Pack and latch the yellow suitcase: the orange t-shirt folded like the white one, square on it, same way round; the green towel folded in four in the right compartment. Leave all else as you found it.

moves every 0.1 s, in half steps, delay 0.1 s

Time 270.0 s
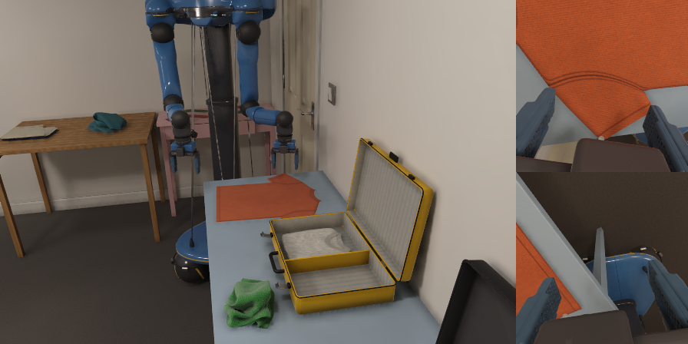C523 R420669650500600500402500522094e398614727 L528683684500600500402500522094e488628754

hold
L498500500
L494500501 B501502502
L488500501500502500500 B502503504
L484500500500504500500 B504505506
L482500501 B504506508
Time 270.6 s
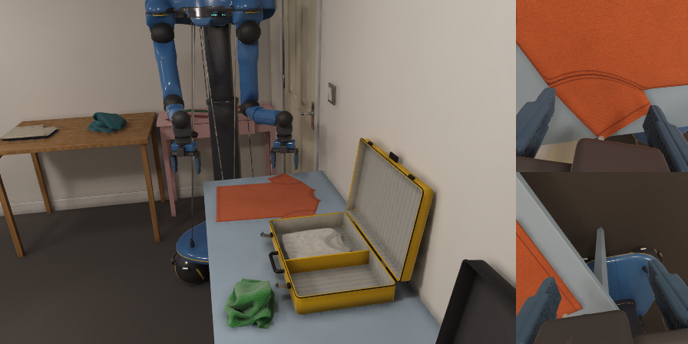C523 R421669650500600500402500521094e399614727 L527683685500600500402500522094e489628754

L478500502500502500500 B505507509
L476500502500504500500 B505508510
L474500503500504500500 B506508510
L474500503500504500500 B505508510
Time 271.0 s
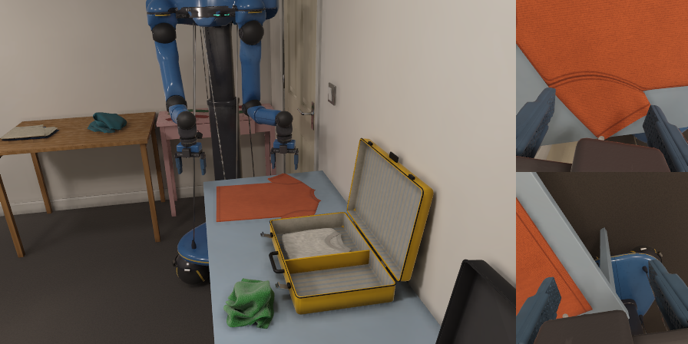C523 R427669646500600500402500518094e403614723 L528683684501600500402501522094e491628756

L474498503500504500500 B505507510
L476498502500504502500 B505507509
L480500503500504502500 B504506508
L484500502 B503505506
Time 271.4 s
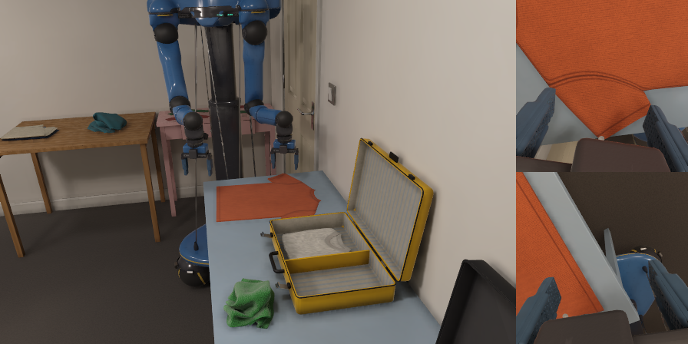C523 R434669643500600500401500515094e408614718 L528683684500600500402500522094e494627757

L490500502 B502503504
L494498501
hold
hold
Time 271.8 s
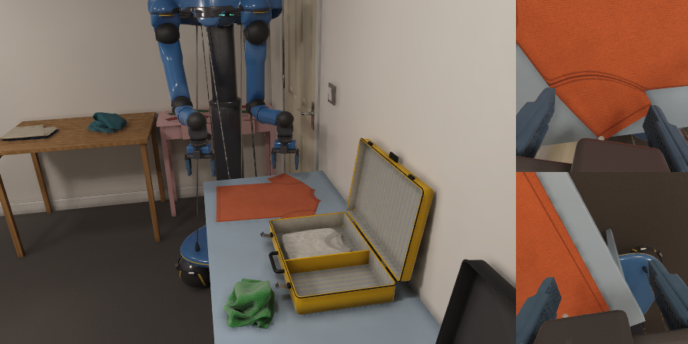C523 R437669642500600500401500514094e410614717 L528683684500600500402500521094e495627757

hold
hold
hold
hold
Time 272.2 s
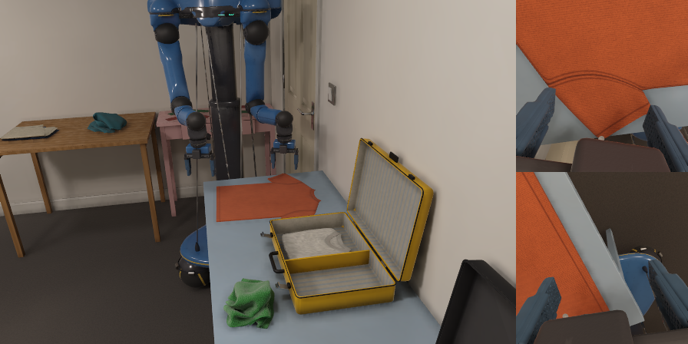C523 R437669642500600500401500514094e410614717 L527683685500600500402500521094e495627757

hold
hold
hold
hold
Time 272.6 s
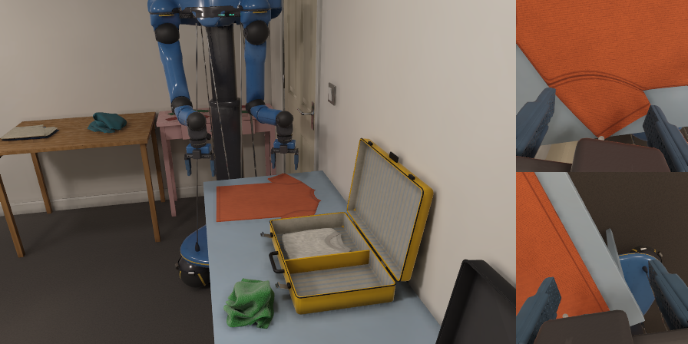C523 R437669642500600500401500514094e410614717 L528683684500600500402500521094e495627757

hold
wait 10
L496500499 B500501500
L492500500 B499504500
L487500499 B498507500
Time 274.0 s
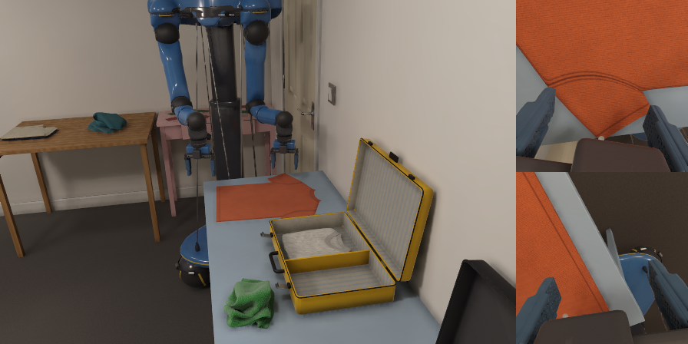C523 R437669642500600500401500514094e410614717 L527683684500600500402500521094e495627757

L483500498 B498509500
L481500499 B498510500
L477500500 B497512500
L473500499 B496513500
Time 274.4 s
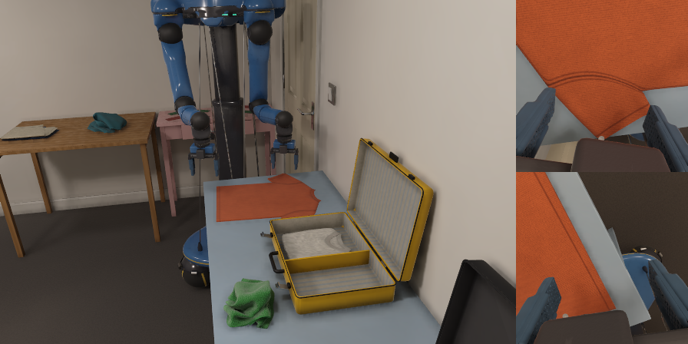C523 R442669642500600500401500514094e414614717 L527683684500600500402500521094e499627759

L471500499 B496514500
L471500499 B497514500
L472498497 B497514500
L472498497 B497514500
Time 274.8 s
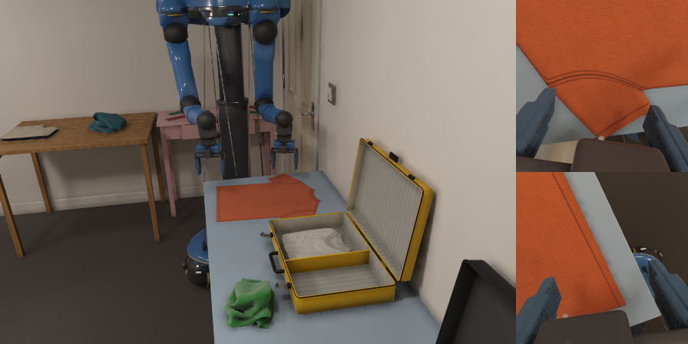C523 R448669643500600500401500514094e420614718 L527683685500600500402500521094e506627762

L474500496 B497513500
L477500498 B497511500
L481500499 B497509500
L484498500 B498507500
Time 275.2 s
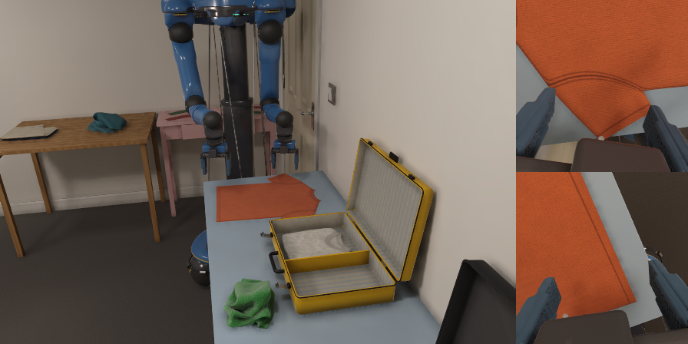C523 R454669643500600500401500514094e426614718 L528683684500600500402500521094e513627763

L488498501 B499505500
L494500500 B500503500
L496500499
L494500501 B501502500
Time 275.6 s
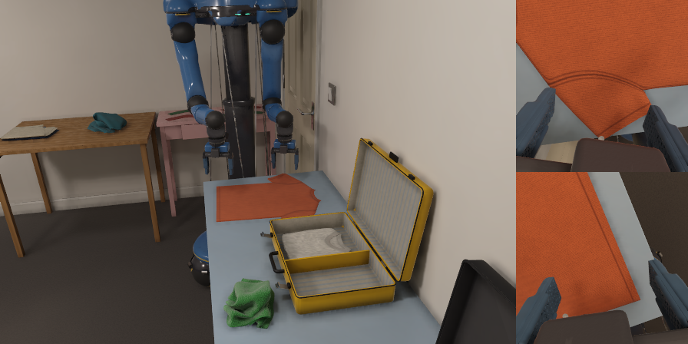C523 R456669644500600500401500514094e428614719 L528683684500600500402500521094e516627764

L491498504 B501505500
L487498507 B502507500
L486500510 B503509500
L483502513 B504511500
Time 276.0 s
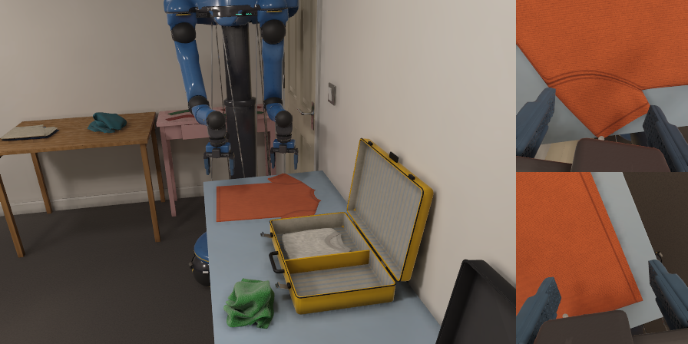C523 R457669643500600500401500514094e430614718 L527683685500600500402500521094e518627764

L478502512 B505513500
L474500513 B505513500
L473500515 B505513500
L475500515 B505514500
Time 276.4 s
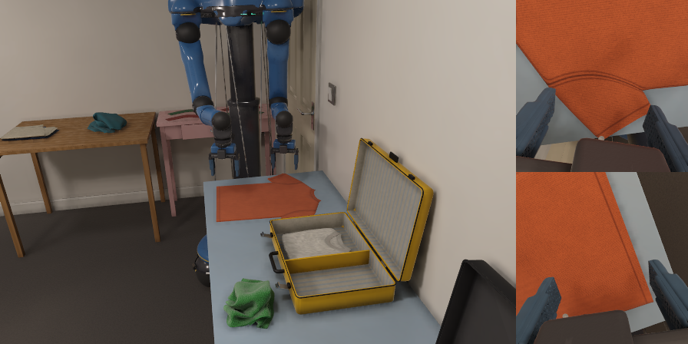C523 R463669640500600500401500514094e435614715 L527683685500600500402500521094e524626764

L475498515 B505514500
L477498514 B505513500
L478500512 B504511500
L480500509 B503510500
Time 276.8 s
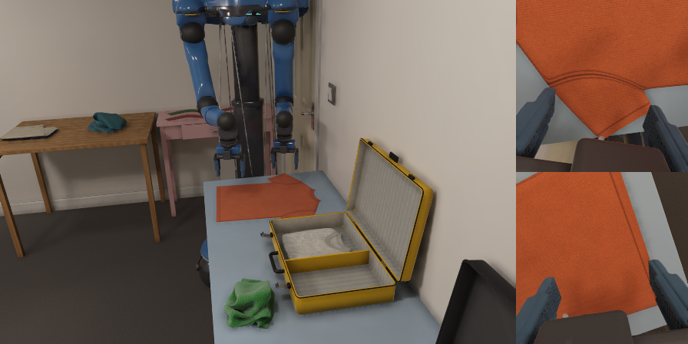C523 R469669637500600500401500514094e441614712 L528683685500600500402500521094e532625764

L484500508 B503508500
L487498507 B503506500
L491498504 B502504500
hold
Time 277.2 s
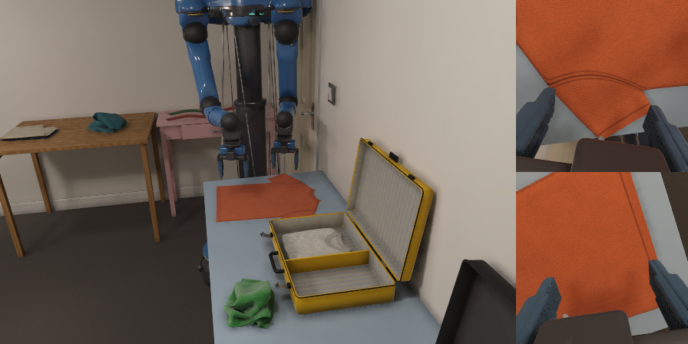C523 R472669635500600500401500514094e444614710 L527683684500600500402500521094e537625764

hold
hold
L500486485
L504474466498498500500
